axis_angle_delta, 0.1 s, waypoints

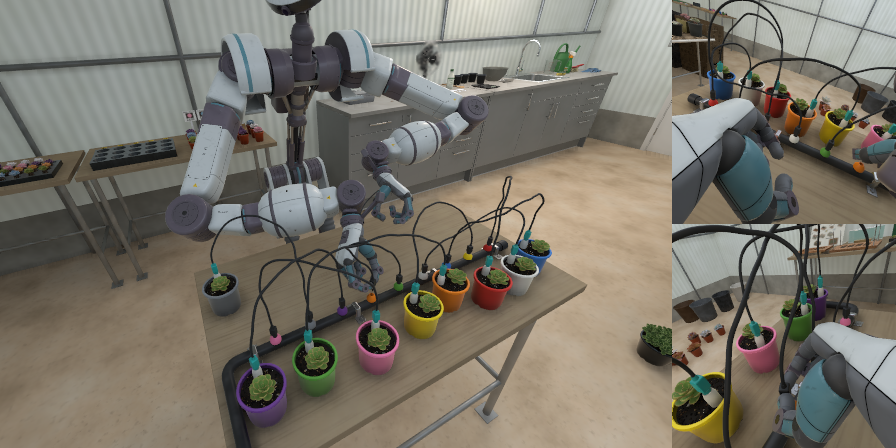R 677 -94 77, 61 26 -75, 35 -94 -4, 0, tips 23 43 133, 27 71 136, 9 56 79. L 507 74 122, 41 -57 -71, -81 -58 0, 12, tips 24 -36 133, 26 -81 135, 8 -54 92. Base. Camera 1145 -427 637, -75 37 -54, 46 89 -3

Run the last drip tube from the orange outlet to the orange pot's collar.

right position: 0.0 0.0 0.0; gripper: 0.0; thumb: 0.5 2.6 -1.4; index: 0.6 -2.6 -1.9; middle: 0.0 0.0 0.0
left position: 0.0 0.1 0.0; rotation: 0.29 0.82 -0.50 0.1; gripper: 1.2; thumb: 0.0 0.1 0.0; index: 0.0 0.0 0.0; middle: 0.0 0.0 0.0
base: 0.0 0.0 0.0
